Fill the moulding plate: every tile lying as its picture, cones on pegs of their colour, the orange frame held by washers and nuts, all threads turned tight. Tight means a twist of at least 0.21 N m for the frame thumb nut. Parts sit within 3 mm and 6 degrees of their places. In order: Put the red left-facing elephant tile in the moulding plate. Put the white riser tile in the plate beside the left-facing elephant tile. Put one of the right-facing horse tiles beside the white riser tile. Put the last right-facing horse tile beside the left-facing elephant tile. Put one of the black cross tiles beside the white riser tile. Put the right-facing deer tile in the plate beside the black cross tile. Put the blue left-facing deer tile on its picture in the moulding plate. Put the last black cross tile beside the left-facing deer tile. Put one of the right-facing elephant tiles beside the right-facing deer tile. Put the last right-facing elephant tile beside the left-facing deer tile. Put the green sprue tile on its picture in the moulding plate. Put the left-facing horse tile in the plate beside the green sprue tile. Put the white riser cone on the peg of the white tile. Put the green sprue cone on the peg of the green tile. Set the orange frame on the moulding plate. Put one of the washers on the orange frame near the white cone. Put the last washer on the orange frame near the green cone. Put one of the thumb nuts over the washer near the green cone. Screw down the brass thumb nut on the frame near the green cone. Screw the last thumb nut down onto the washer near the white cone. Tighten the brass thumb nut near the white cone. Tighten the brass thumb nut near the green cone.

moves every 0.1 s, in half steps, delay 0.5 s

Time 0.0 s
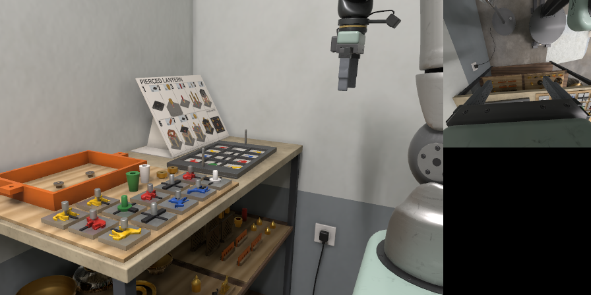C514 R578518470500600500452500412110e573438382

hold
R503500500 B501500500
R507500497 B503500500
R512500494 B506500500
R516500492 B509500500
R520500489 B512500500
R522500486 B513500500
R522500486 B514500500
R524500487 B513500500
R520500489 B512500500
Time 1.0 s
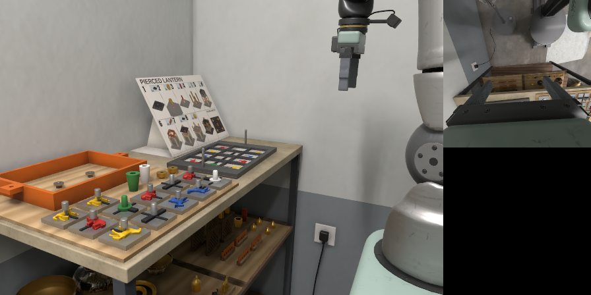C514 R578518470500600500452500412110e572438382

R517500490 B510500500
R515500493 B508500500
R511500495 B505500500
hold
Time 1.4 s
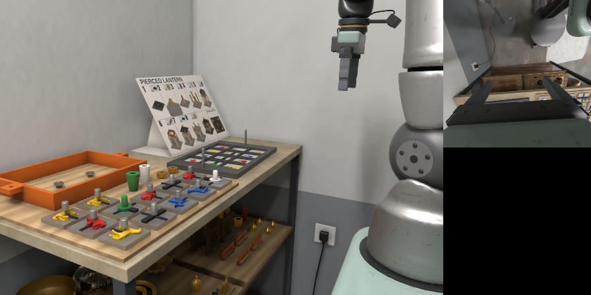C514 R578518470500600500452500412110e569438382

hold
hold
hold
R497498498
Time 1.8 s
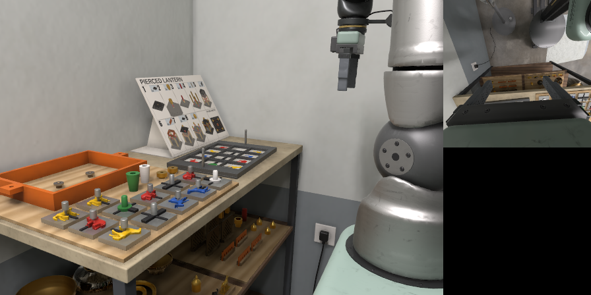C514 R578518470500600500452500412110e567437383

R487496494498498499500
R459506481496494495500
R429518469497492490500
R408524460495488489500
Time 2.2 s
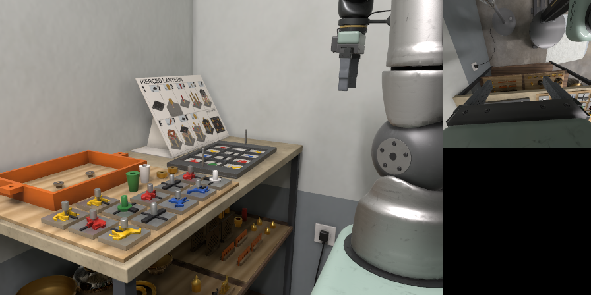C514 R578518470500600500452500412110e567437383

R399526453492486487500
R394528452493486485500
R395528450495486487500
R395528450495486487500
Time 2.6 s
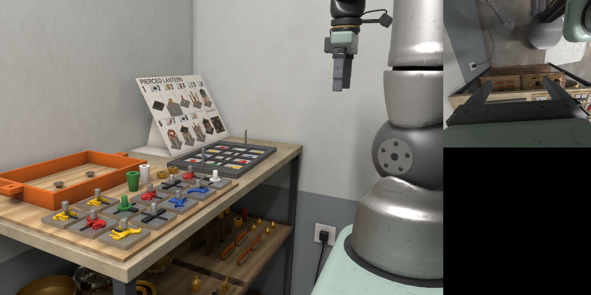C514 R569519466504600498455500411110e567437379

R394530452495486487500
R393530454495486487500
R394528452495488487500
R394528452495488487500
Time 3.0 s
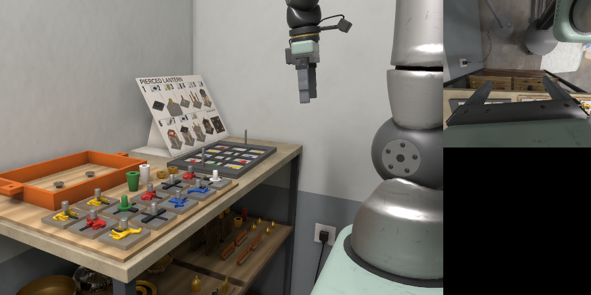C514 R546525455515599495465501406110e565437378

R394528452495486487460
R396528453496486488460
R396528453498486486460
R394528452498486486466
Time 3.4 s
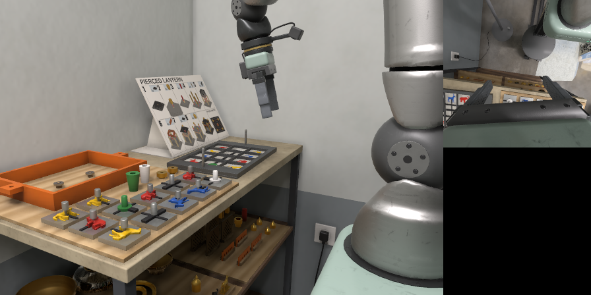C514 R522532444527596494475501403110e556438382

R393530454498486486500
R396528453498486486500
R396528453498486486500
R394528452499486487500
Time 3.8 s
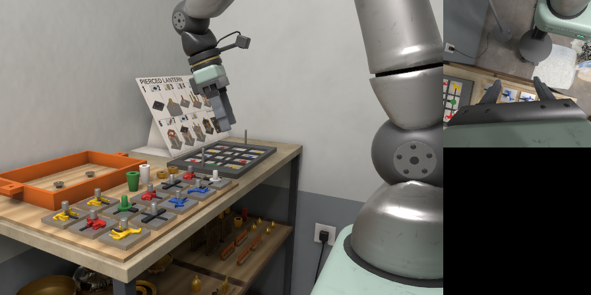C514 R499538434538592495486500401070e539442386

R394530452500486486500
R396530453500486486500
R396528456500488486500
R408524460501488488500
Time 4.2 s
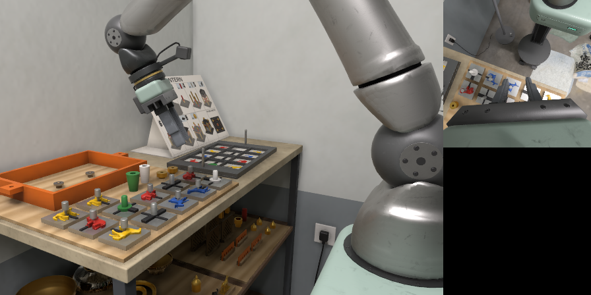C514 R475544423549587498497500400036e519452389

R425522467501490491500
R455516480501494496500
R480514493500498497500
R496514499
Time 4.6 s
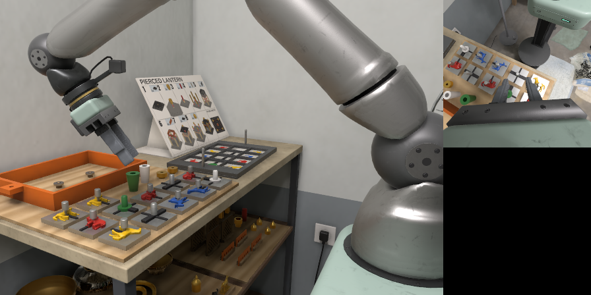C514 R451551412559581504507500400036e498470387

R498516499
hold
hold
R500500500
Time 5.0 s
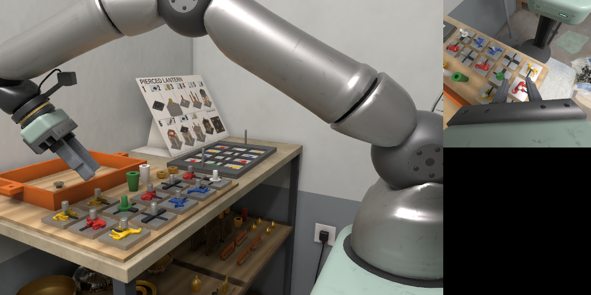C514 R440555407563578507512500401036e488482385

hold
hold
R504500498
R508502496
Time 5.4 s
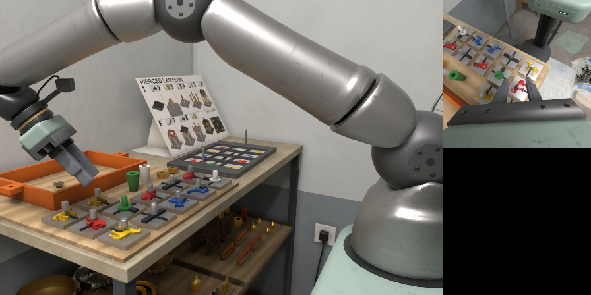C514 R440557407563578507512500401036e488483385

R505508496
R502518497
R501536498
R500550500
R500554500
R500552500
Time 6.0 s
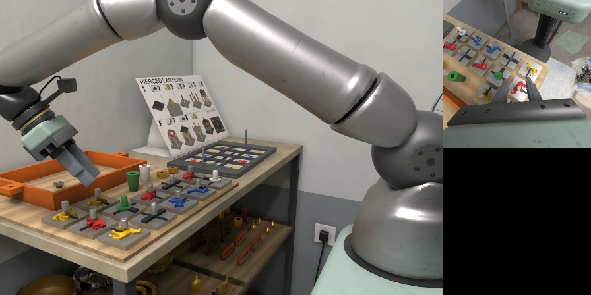C514 R441557407562578507512500401036e488482385

R500542500
R499526502500498500464
R500512500
hold
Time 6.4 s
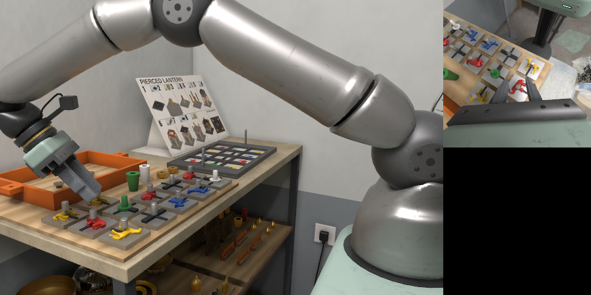C514 R441567406563578507512500401036e486486385

hold
hold
hold
R500498500
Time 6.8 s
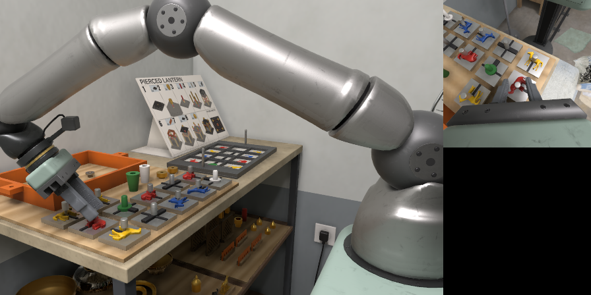C514 R441574406563577508513500401036e484489386

R500490500
R500478503
R503452510
R508428520500496500500
R519422550500486500500
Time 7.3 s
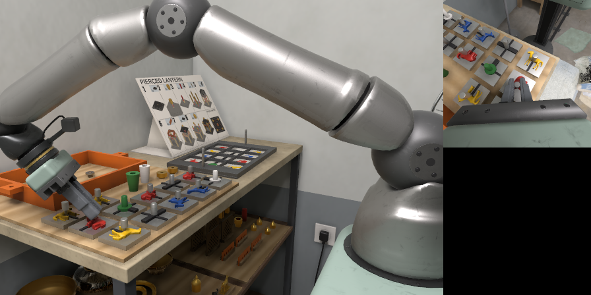C514 R441574406563578508513500401012e484489386

R530432582500476500500
R538458605500472500500
R541482612500470500500
R541496615501470498500
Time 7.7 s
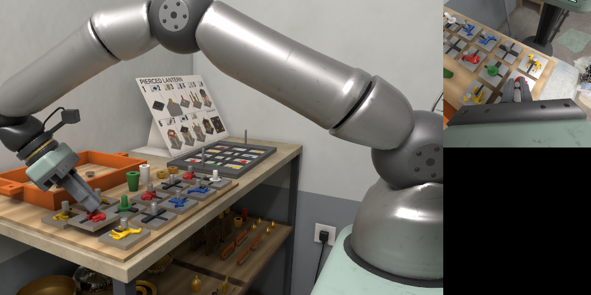C514 R442566408562578508513500401012e487484386

R542498613503468500500
R541500615502468501500
R541500615500468500500
R541500615500470500500
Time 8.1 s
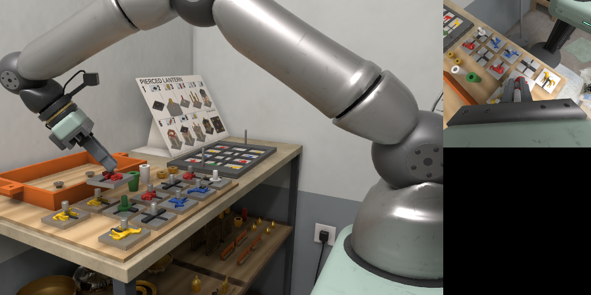C514 R449554427560578519531499405012e495475392

R541498615502470501500
R541498615502468501500
R541500612500468500500
R541500612500468500500
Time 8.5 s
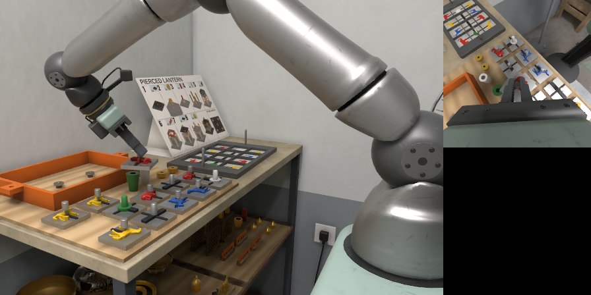C514 R458554453554578533553500415012e502470399

R539498614502468501500
R539498614502470501500
R539500614500470500500
R541500615500468500500
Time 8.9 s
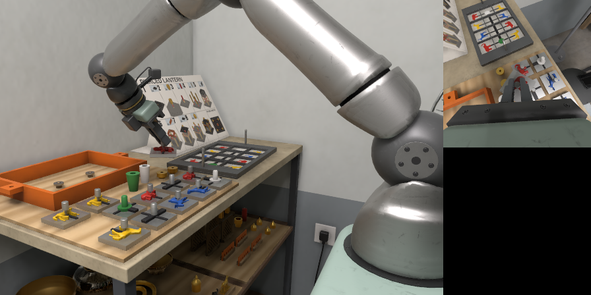C514 R467554478544578545572500430012e509467407

R541498615502468501500
R539500614500468503500
R537500614500468503500
R539500614500470500500
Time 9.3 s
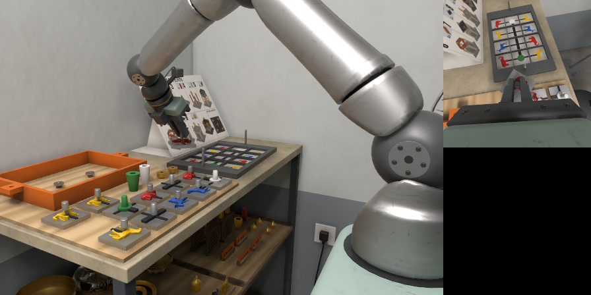C514 R476554504532578554586500449012e516468417

R539500614500470500500
R538500615502468501500
R537500614500468503500
R536504611500468503500
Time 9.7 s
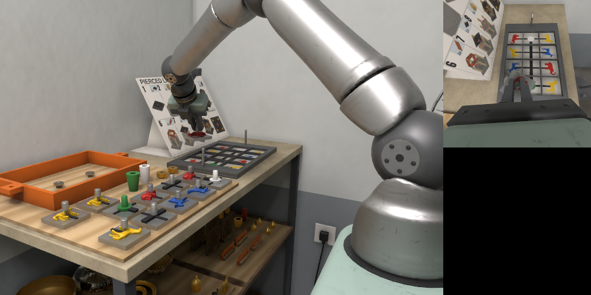C514 R485554530518578560596500472012e525472429

R537512607502472501500
R529528580502478501500
R517548549500486503500
R507554525
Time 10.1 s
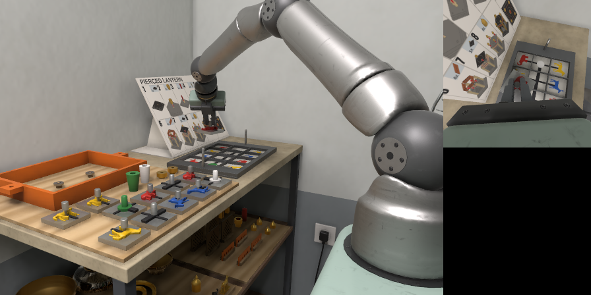C514 R494554555504578563600499495012e537483445

R501554508
R498538499
R498520499
R500506500
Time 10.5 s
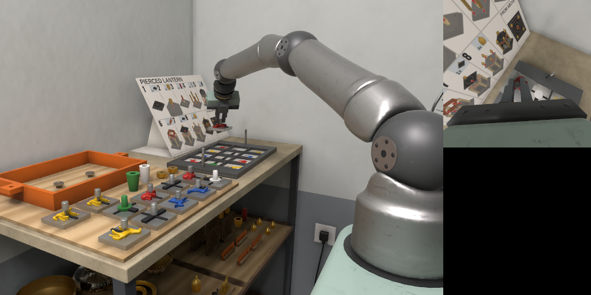C514 R502559575491578562599499515012e544504457

hold
hold
hold
R500500500
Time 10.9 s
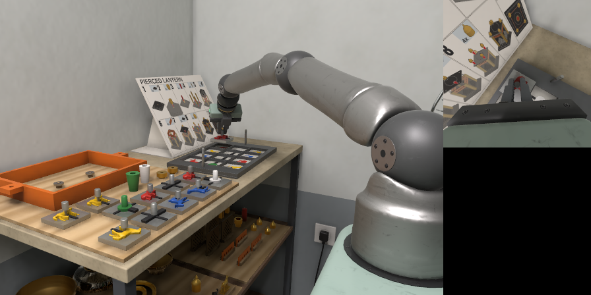C514 R502569577490578562599500516012e544508458

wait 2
R500504497500498500500
R500510497
R501518498
R500524500
R500522500
R500514500
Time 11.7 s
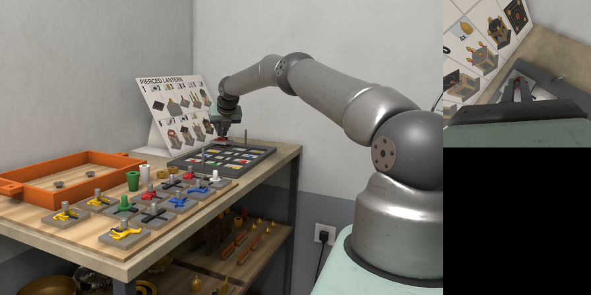C514 R502570577490578562599500516012e544508459

hold
hold
hold
R500502500500498500518
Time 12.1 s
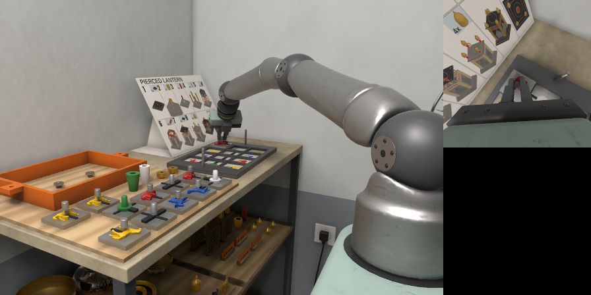C514 R502574576490578562599500516012e544510459

hold
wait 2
R500498500500502500506
R501488498
R499478492500504500500
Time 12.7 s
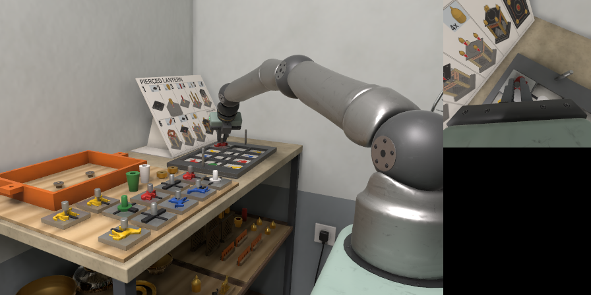C514 R502575576489578562598500517030e544510459

R499474467497516500500
R495478438496530499500
R497482404493544500500
R499490384490556500500
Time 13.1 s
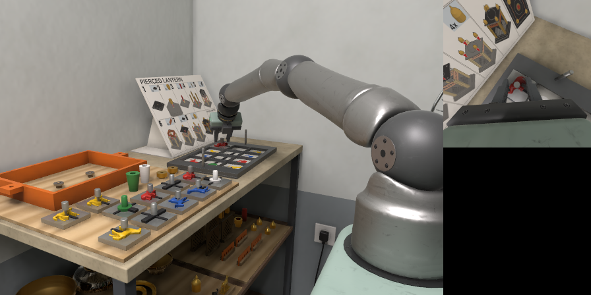C514 R502575576490578562599500517036e544510459

R499490374490562500500
R495492372490562500500
R497492370490562503500
R497492370490562503500
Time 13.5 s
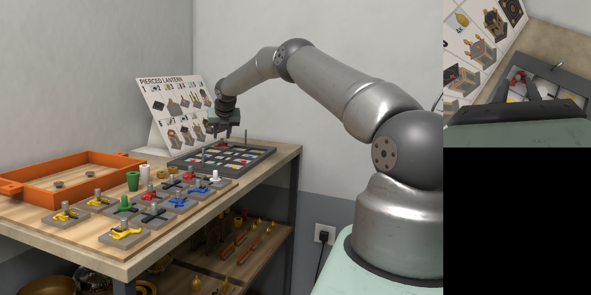C514 R501570566499579561600500500036e538493451

R495492372492562504500
R493492372491562506500
R492492369491562506500
R492492369493562507500
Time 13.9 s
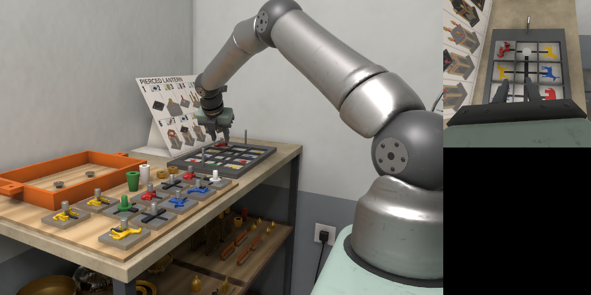C514 R501567539524583550590501456036e526478436

R492492369494562508500
R493492372494560508500
R491494381495554507500
R491494398497548508500
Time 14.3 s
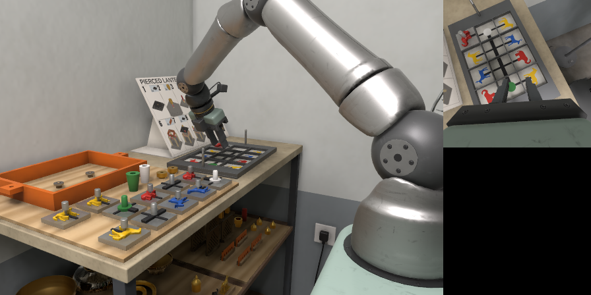C514 R500565511539587530560501420036e521470425

R495500435497532505500
R498506472499514502500
R499514492
R498516496
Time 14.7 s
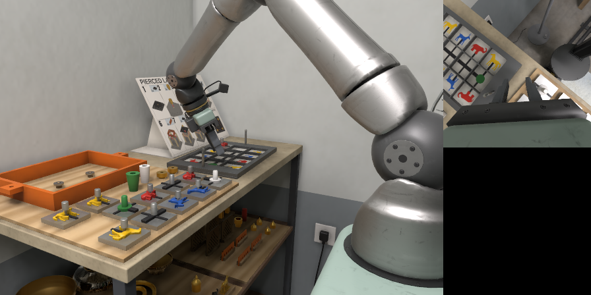C514 R499563482543590509519501402036e521462415

R497512500
hold
hold
hold
